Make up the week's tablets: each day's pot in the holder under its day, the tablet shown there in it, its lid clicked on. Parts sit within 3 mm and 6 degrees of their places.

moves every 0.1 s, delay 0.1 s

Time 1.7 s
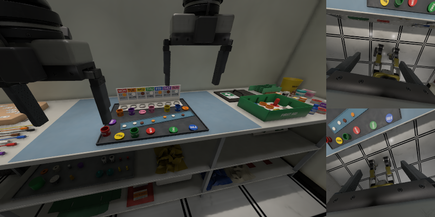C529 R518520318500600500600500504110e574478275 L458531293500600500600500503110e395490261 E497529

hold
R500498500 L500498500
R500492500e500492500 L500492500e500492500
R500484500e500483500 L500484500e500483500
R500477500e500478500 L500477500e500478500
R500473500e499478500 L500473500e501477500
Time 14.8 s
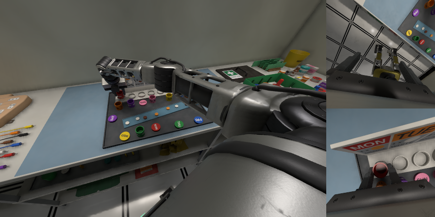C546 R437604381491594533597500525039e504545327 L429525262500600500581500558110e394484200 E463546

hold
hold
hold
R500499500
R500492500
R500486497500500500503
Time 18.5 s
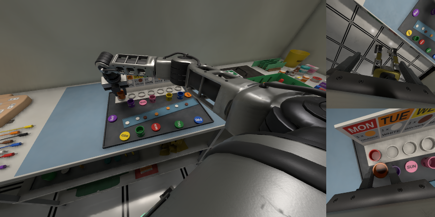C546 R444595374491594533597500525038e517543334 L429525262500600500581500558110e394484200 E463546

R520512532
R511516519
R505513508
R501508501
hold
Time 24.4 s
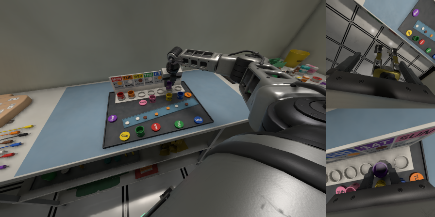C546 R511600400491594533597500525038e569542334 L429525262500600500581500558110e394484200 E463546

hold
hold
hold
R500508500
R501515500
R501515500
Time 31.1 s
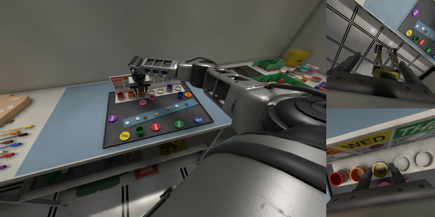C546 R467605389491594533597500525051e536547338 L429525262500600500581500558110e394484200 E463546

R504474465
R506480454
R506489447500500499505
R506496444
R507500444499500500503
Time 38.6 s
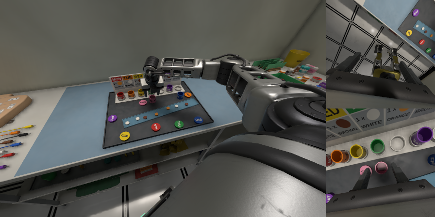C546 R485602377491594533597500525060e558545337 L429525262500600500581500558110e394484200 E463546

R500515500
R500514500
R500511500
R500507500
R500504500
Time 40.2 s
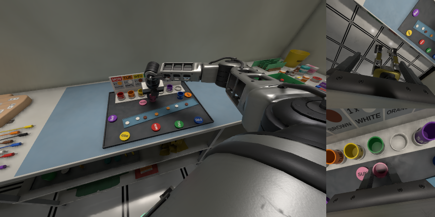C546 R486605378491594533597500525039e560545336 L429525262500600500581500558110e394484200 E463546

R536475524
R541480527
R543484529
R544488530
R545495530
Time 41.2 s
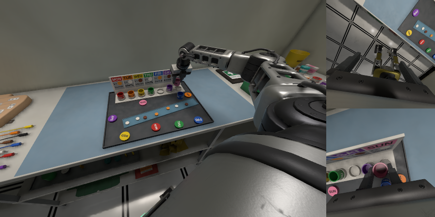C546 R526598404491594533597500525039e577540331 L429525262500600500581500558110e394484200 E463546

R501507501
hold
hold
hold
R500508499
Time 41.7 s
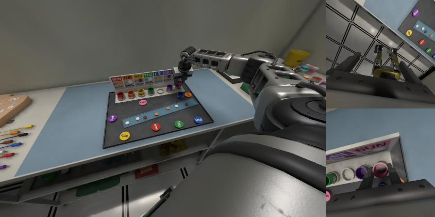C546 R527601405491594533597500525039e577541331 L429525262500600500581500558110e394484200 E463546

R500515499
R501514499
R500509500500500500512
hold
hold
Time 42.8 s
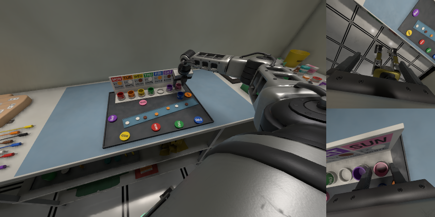C546 R527603404491594533597500525054e577542330 L429525262500600500581500558110e394484200 E463546

R504492462
R503501462
R502507472
R501508484
R501506493
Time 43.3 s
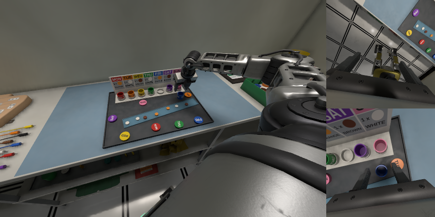C546 R528600386491594534597500525061e589538323 L429525262500600500581500558110e394484200 E463546

hold
hold
hold
R500506501
R500512501
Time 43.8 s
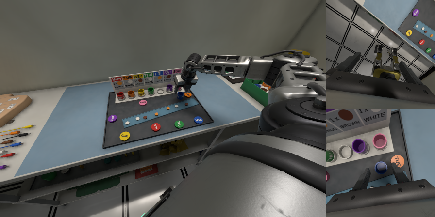C546 R528602385491594533597500525061e589538323 L429525262500600500581500558110e394484200 E463546

R500515501
R500515500
R500511500
R500507500
hold
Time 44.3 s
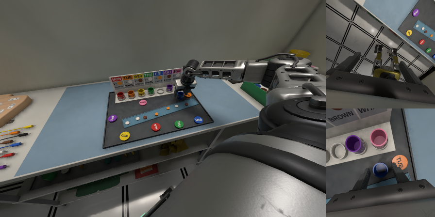C546 R528609385491594533597500525061e588540324 L429525262500600500581500558110e394484200 E463546

R500501500
hold
R500500500500500500474
hold
hold
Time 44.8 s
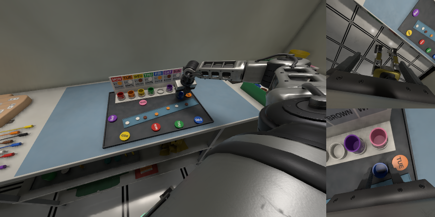C546 R528609385491594533597500525038e588540324 L429525262500600500581500558110e394484200 E463546

hold
R500496500
R500489500500500500496
R495479502
R486471505
R473470509e482497513
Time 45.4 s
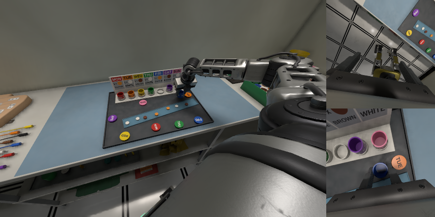C546 R528605386491594533597500525038e588539324 L429525262500600500581500558110e394484200 E463546

R463477514e469499520
R456486516
R453496517
R456504515500500500500
R464511512
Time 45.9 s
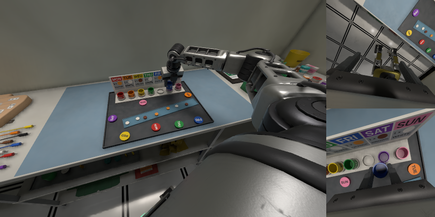C546 R506595394492594533597500525038e567541335 L429525262500600500581500558110e394484200 E463546

R476514508
R489514505
R497509502
R499504500
hold
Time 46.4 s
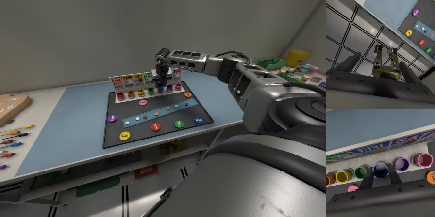C546 R497600397492594533597500525038e560543337 L429525262500600500581500558110e394484200 E463546

hold
hold
R500507499
R501514499
R501514499
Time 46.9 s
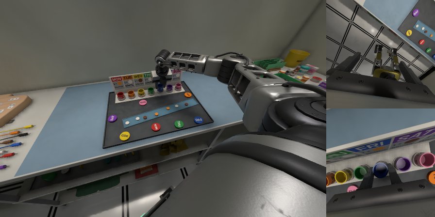C546 R497603397492594533597500525038e559544337 L429525262500600500581500558110e394484200 E463546

R500509500500500500512
hold
R500502500
hold
R500499500
R500493500
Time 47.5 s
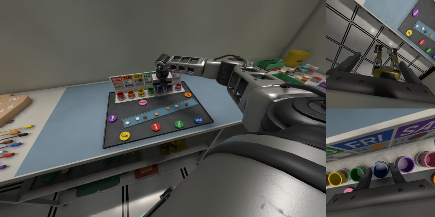C546 R497606397492594533597500525050e559545336 L429525262500600500581500558110e394484200 E463546

R500487500
R502484497
R506485492
R514490481
R522496470500500500492
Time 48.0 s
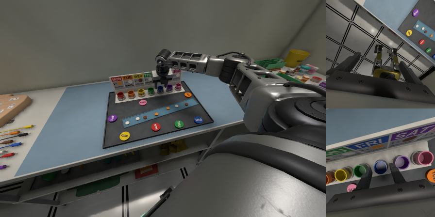C546 R499599394492594533597500525050e565542335 L429525262500600500581500558110e394484200 E463546

R527502464
R529506462500500500486
R530509461
R529511461
R524512467
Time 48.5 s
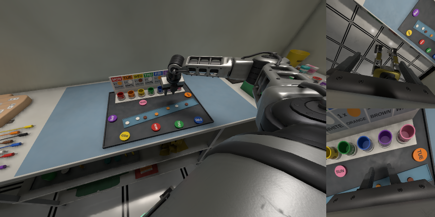C546 R512601376492594533597500525036e581540328 L429525262500600500581500558110e394484200 E463546

R519512474
R513510483
R507507490
R502504496
hold
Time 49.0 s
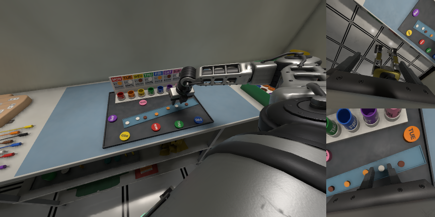C546 R520607364492594533597500525036e591538321 L429525262500600500581500558110e394484200 E463546

hold
hold
R500506500
R500512500
R500512500
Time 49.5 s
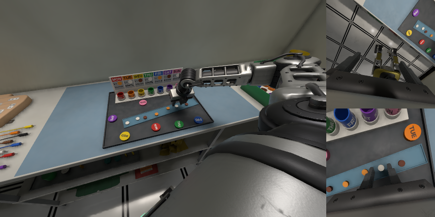C546 R520609364492594533597500525036e591539322 L429525262500600500581500558110e394484200 E463546

R500508500
R501504500
hold
hold
R500500500500500500481
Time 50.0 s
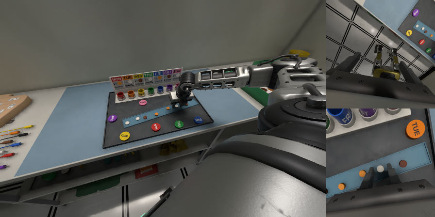C546 R521612364492594533597500525036e590539322 L429525262500600500581500558110e394484200 E463546

hold
hold
hold
R500499501
R500493503
R501486507
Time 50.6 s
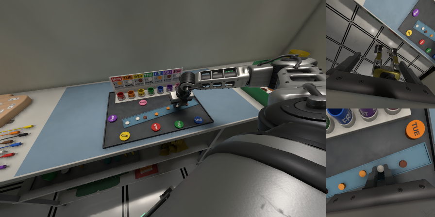C546 R521610364492594533597500525019e590539322 L429525262500600500581500558110e394484200 E463546

R503480519
R505477533
R505480543
R506485548
R507489550
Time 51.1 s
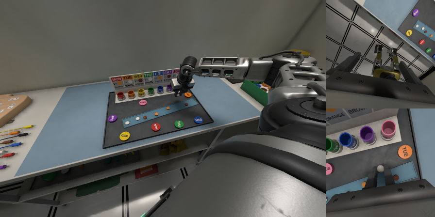C546 R523601379492594533597500525019e589538323 L429525262500600500581500558110e394484200 E463546

R507492549
R506497544
R505501536e481502511
R503506525e485502508
R502510514e491503504
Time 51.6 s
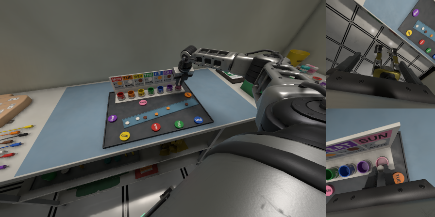C546 R527600403492594532597500525019e578540330 L429525262500600500581500558110e394484200 E463546

R501509505e497502501
hold
hold
hold
R500501501
hold
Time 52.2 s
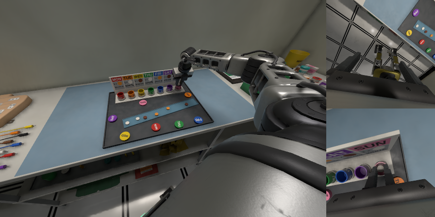C546 R527601404492594533597500525019e577540331 L429525262500600500581500558110e394484200 E463546

R500501500
hold
R500500500
hold
hold
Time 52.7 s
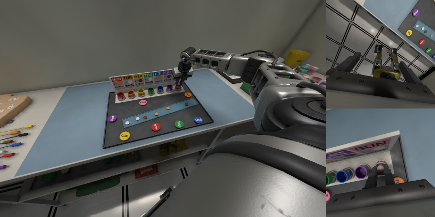C546 R527601404492594533597500525019e577540331 L429525262500600500581500558110e394484200 E463546

hold
hold
R500500500500500500512
hold
hold
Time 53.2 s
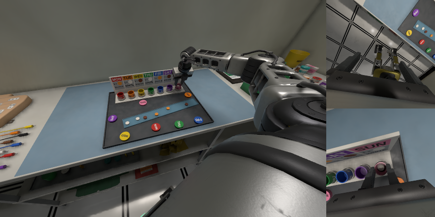C546 R527601405492594533597500525031e577540331 L429525262500600500581500558110e394484200 E463546

hold
R501499496
R503496490
R507496477
R511499462
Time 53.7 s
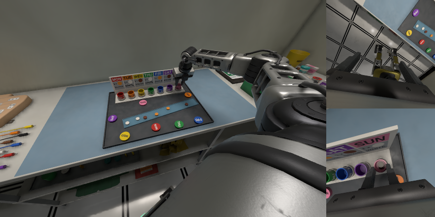C546 R528600401492594533597500525031e578540330 L429525262500600500581500558110e394484200 E463546

R513504451500500500505
R513509447
R513512450
R511513456
R508513466
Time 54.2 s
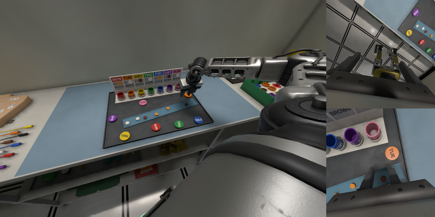C546 R534603376492594534597500525036e595535318 L429525262500600500581500558110e394484200 E463546

R505511479
R502508490
hold
hold
hold
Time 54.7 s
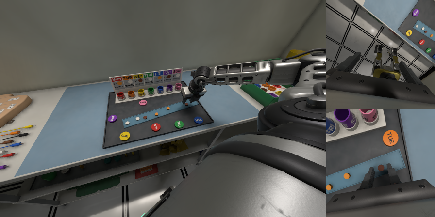C546 R536608368492594533597500525036e599533314 L429525262500600500581500558110e394484200 E463546

R500505499
R500510499
R501511499
R500507500
R500503500
hold
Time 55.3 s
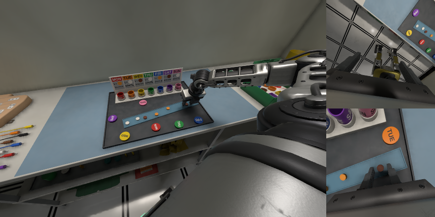C546 R536611367492594533597500525036e598534315 L429525262500600500581500558110e394484200 E463546

hold
R500500500500500500481
hold
hold
hold
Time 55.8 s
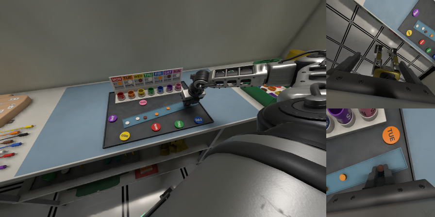C546 R536612367492594533597500525019e598534315 L429525262500600500581500558110e394484200 E463546

R500499500
R499493502
R496486506
R488480516
R480477527
R474480535
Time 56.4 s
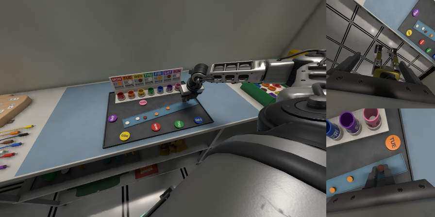C546 R532605372492594533597500525019e597534316 L429525262500600500581500558110e394484200 E463546

R471485538
R470489540e464507526
R471493540e462505524
R474496536e463507520
R479501528
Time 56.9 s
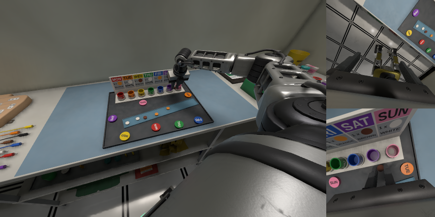C546 R516598395492594533597500525019e576540331 L429525262500600500581500558110e394484200 E463546

R486507519
R492511511
R497509505
hold
hold
